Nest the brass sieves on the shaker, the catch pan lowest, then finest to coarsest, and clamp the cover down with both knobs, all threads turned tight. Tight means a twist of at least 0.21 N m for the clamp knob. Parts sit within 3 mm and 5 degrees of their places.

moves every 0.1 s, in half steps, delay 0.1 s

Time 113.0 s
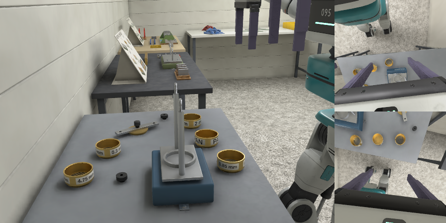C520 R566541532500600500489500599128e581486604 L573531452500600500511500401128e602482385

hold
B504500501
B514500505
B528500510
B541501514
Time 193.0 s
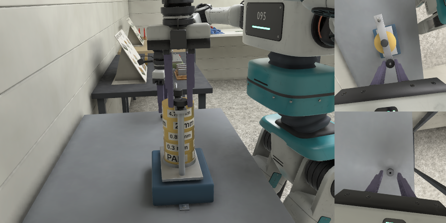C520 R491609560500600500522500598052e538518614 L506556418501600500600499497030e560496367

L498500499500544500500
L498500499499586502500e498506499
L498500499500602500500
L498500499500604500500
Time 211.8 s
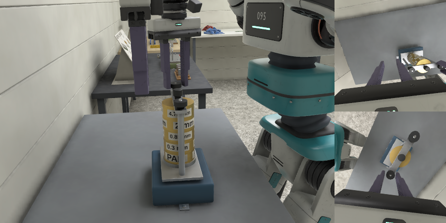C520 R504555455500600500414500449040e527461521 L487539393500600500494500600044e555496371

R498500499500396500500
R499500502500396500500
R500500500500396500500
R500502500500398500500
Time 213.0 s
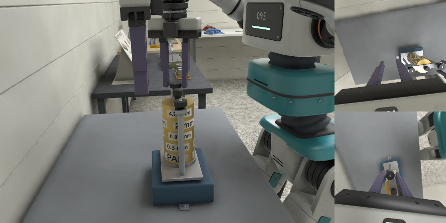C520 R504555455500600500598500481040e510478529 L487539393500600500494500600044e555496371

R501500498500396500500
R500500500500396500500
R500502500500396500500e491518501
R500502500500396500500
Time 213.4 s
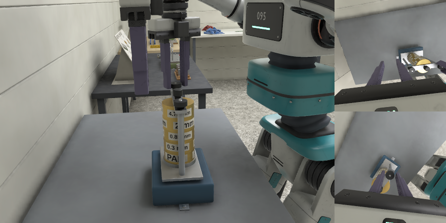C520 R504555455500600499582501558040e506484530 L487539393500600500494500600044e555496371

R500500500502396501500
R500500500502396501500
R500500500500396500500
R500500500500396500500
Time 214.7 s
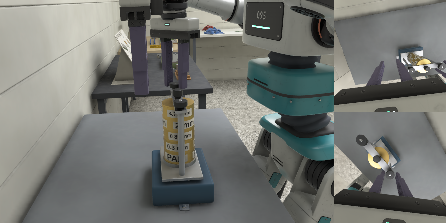C520 R504555455500600500427500568040e502494530 L487539393500600500494500600044e555496371

hold
hold
hold
R499500502500508500500
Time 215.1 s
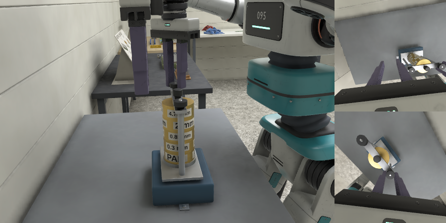C520 R504555455500600500427500568030e502494530 L487539393500600500494500600044e555496371

R499500502500546500500
R500500500500584500500
R499500502500600500500
R499500502500602500500e508478501
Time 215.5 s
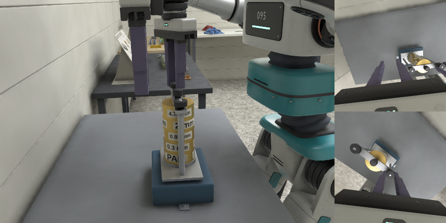C520 R504555455500600500454500589030e503493530 L487539393500600500494500600044e555496371

R499500502500602500500
R499500502500604500500
R499500502500604500500
R499500504500604500500e510476501
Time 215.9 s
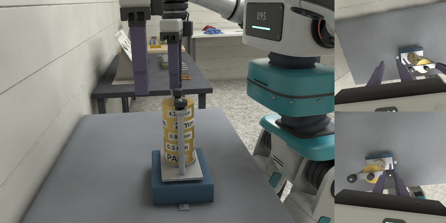C520 R504555455500600500521500598030e504489530 L487539393500600500494500600044e555496371

R499500504500604500500
R499500504500602500500
R499500504500602500500
R499500504500604500500e513474500
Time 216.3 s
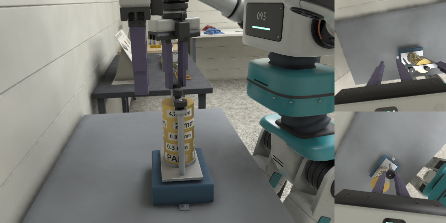C520 R504556454500600500589500545030e507484530 L487539393500600500494500600044e555496371

R501500504500604500500
R501500504500602500500
R501500504500602500500e518472498
R501500504500604500500
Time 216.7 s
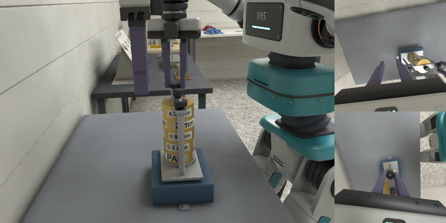C520 R504556454500600500595500468030e509479529 L487539393500600500494500600044e555496371

R501500504500604500500
R501500504500602500500
R503500503500602500500
R503500503500604500500e527468490
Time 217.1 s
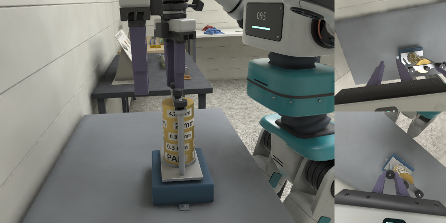C520 R504556454500600500552500415030e513473528 L487539393500600500494500600044e555496371

R503500503500604500500
R503500503500602500500
R503500503500602500500
R504500501500604500500
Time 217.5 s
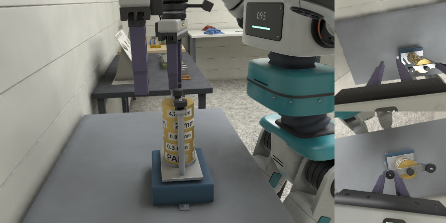C520 R503556455500600500475500403030e519467525 L487539393500600500494500600044e555496371

R502500501500604500500
R502500501500602500500
R502500501500602500500e539474480
R502500501500596500500
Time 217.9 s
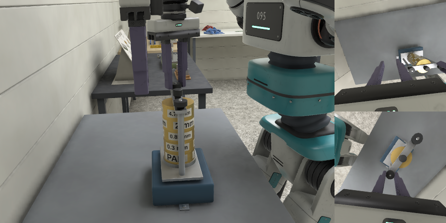C520 R504556455500600500409500458030e525462522 L487539393500600500494500600044e555496371

R502500501500558500500
R500500500500520500500
hold
hold
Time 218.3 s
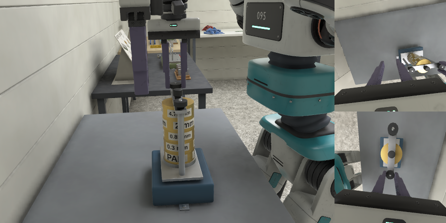C520 R504556455500600500400500503030e530459519 L487539393500600500494500600044e555496371

R500500500500498500510
hold
hold
hold
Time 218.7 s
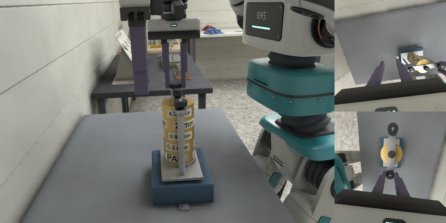C520 R504556455500600500400500503030e530459519 L487539393500600500494500600044e555496371

hold
hold
R500500500500494500500
R500500500500456500500
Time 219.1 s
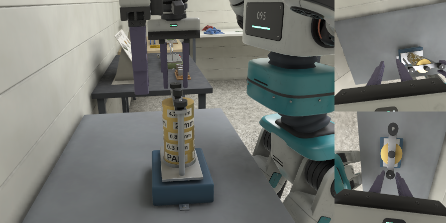C520 R504556455500600500400500502040e530459519 L487539393500600500494500600044e555496371

R500500500500416500500
R500500500500398500500
R500500500500396500500
R500500500500396500500
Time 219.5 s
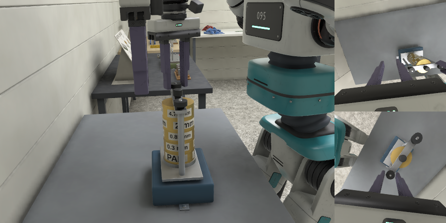C520 R504556455500600500418500443040e525462522 L487539393500600500494500600044e555496371

R500500500500396500500
R500502500500396500500
R500502500500396500500
R500500500500396500500
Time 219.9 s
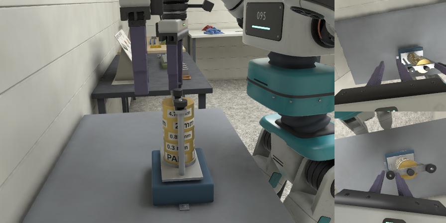C520 R504556455500600501485501401040e518468526 L487539393500600500494500600044e555496371

R500500500500398500500e482522511
R500500500500398500500
R500500500500396500500
R500500500500396500500
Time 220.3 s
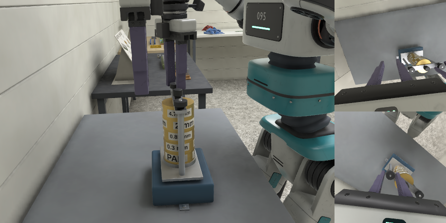C520 R504556455500600500560500420040e513474528 L487539393500600500494500600044e555496371

R500500500500396500500
R500500500500396500500e485522506
R500500500500396500500
R500500500500396500500
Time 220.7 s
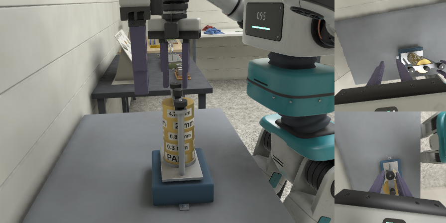C520 R504556455499600500598501478040e509480530 L487539393500600500494500600044e555496371

R500502500500396500500
R500502500500396500500e489520501
R500500500502396501500
R500500500500396500500
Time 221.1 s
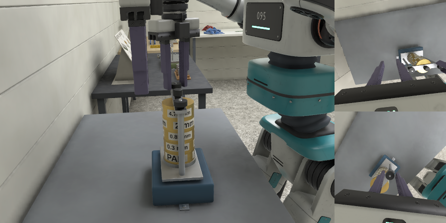C520 R504556455500600499577501564040e506485531 L487539393500600500494500600044e555496371

R500500500500396500500
R500500500500396500500
R501500498502396501500e497512497
R500500500502396501500
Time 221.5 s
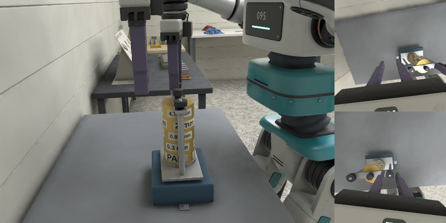C520 R504556455500600499508501600040e504490531 L487539393500600500494500600044e555496371

R502500501500404500500
R500500500500442500500
R500500500502480501500
hold
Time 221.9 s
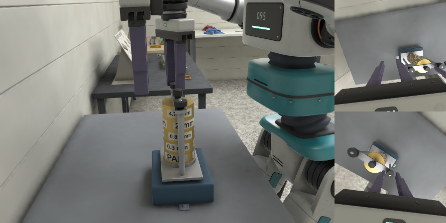C520 R504556455500600500453500588040e503493530 L487539393500600500494500600044e555496371

R500502500500500500460
hold
hold
hold
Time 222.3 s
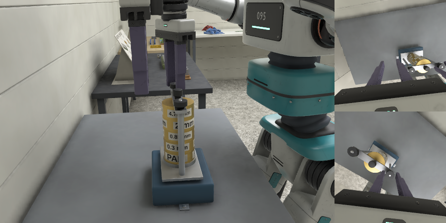C520 R504556455500600500452500588040e503493530 L487539393500600500494500600044e555496371

hold
hold
R499498502500508500500
R499500502500546500500
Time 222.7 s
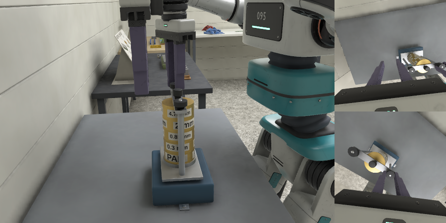C520 R504556455500600500453500588030e503493530 L487539393500600500494500600044e555496371

R499500502500586500500
R499500502500602500500
R499500502500606500500e508476501
R499500502500606500500
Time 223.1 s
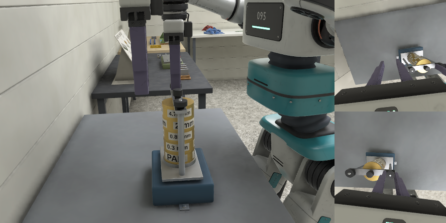C520 R504556455500600500505500600030e504491530 L487539393500600500494500600044e555496371

R499500502500606500500
R499500502500606500500
R499500504500606500500
R499500504500606500500e513474500
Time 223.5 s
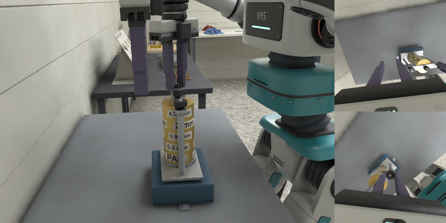C520 R504556454500600500582500558030e505486530 L487539393500600500494500600044e555496371

R499500504500606500500
R501500504500606500500
R501500504500606500500
R501500504500606500500e518470498
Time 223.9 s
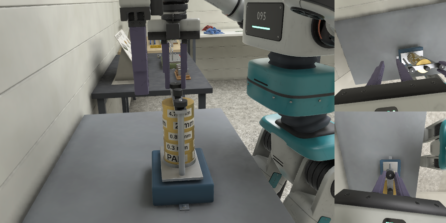C520 R504556454500600500600500491030e508481529 L487539393500600500494500600044e555496371

R501500504500606500500
R501500504500608500500
R501500503500608500500
R501500503500606500500
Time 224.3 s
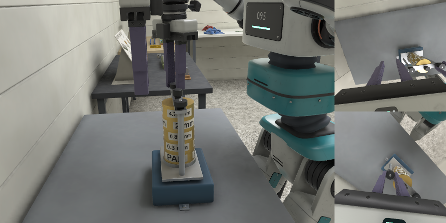C520 R504556454500600500553500415030e512475528 L487539393500600500494500600044e555496371

R501500503500606500500e527468490
R501500503500606500500
R501500503500606500500
R501500503500606500500
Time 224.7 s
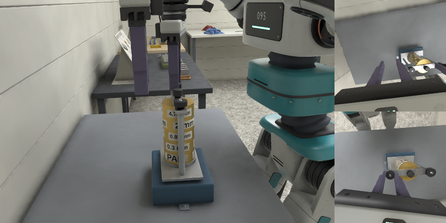C520 R504556455500600500485500401030e517469526 L487539393500600500494500600044e555496371

R501500503500604500500
R502500501500604500500
R502500501500606500500
R502500501500606500500
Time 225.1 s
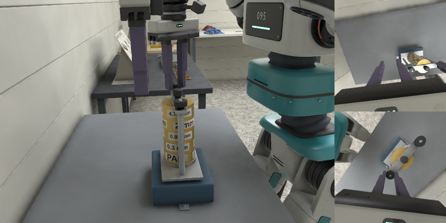C520 R504556455500600500418500443030e523464523 L487539393500600500494500600044e555496371

R502500501500598500500
R502500501500560500500
hold
R500500500500502500500
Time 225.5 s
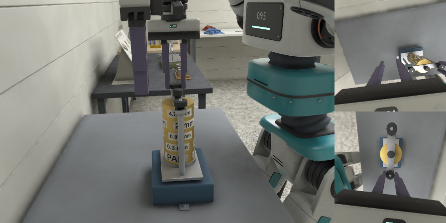C520 R504556455500600500400500507030e529460520 L487539393500600500494500600044e555496371

hold
R500500500500500500510
hold
hold
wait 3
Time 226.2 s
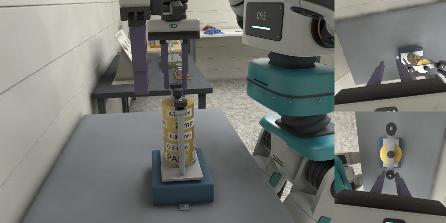C520 R504556455500600500400500507040e529460519 L487539393500600500494500600044e555496371

R500500500500492500500
R500500500500454500500
R500500500500416500500
R499500502500400500500
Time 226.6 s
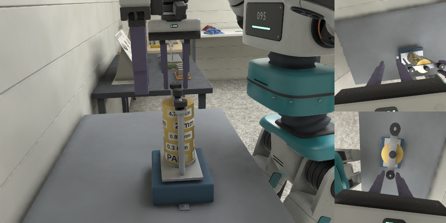C520 R504556455500600500400500491040e528461520 L487539393500600500494500600044e555496371

R499500502500396500500e473518516
R500500500500396500500
R500500500500396500500
R498500499500396500500
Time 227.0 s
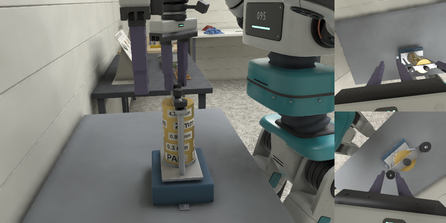C520 R504556455500600500429501430040e521465524 L487539393500600500494500600044e555496371

R500500500500396500500
R500500500499396502500
R500500500500396500500
R500500500500398500500
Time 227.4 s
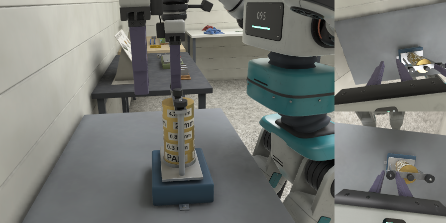C520 R504556455500600500512500401040e515471527 L487539393500600500494500600044e555496371

R500500500500398500500e483522507
R500500500500396500500
R499500497500396500500
R500502500500396500500
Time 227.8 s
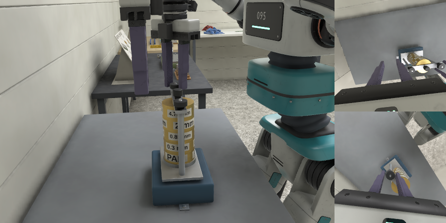C520 R504556455499600500579500439040e510477529 L487539393500600500494500600044e555496371

R500500500500396500500
R500500500500396500500e489520502
R500500500500396500500
R500500500500396500500
